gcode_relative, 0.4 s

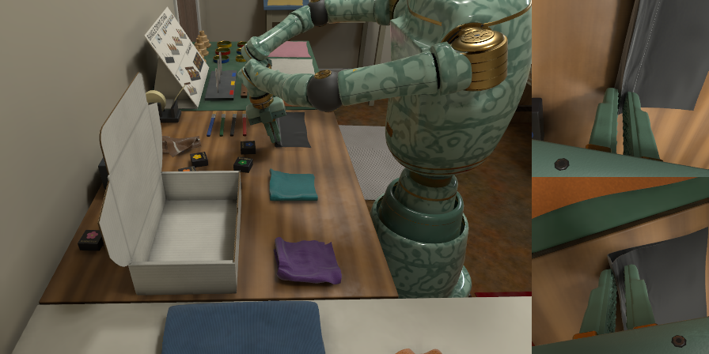R 487 -268 26, -29 0 -96, -96 1 29, 10. L 488 -52 26, -29 1 -96, -96 2 29, 7. Base. Camera 532 1061 648, -1 -82 -57, -100 2 0

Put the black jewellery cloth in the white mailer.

T1 G91 G1 X2.4 Y0.0 Z3.4 A-0.5 B-1.5 C0.0 S21.9
T2 G91 G1 X2.4 Y0.0 Z3.4 A0.0 B-2.0 C0.0 S21.8
